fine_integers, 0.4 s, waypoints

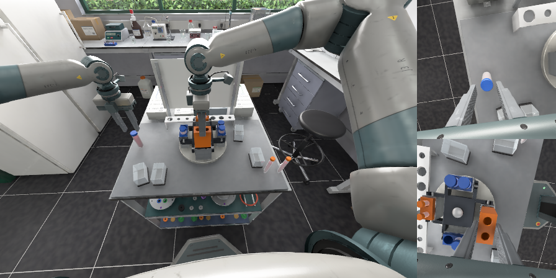R 528 -40 214, -1 0 -100, -100 8 1, 36. L 640 280 154, 0 0 -100, -10 -100 0, 45. Base. Camera 135 -10 600, 66 -9 -75, -14 -99 0
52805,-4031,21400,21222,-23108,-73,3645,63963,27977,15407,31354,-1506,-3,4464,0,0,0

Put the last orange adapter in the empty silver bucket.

52963,-4011,17950,21223,-23111,-75,2570,63949,27861,12252,31353,-1373,-17,4864,7,6,2
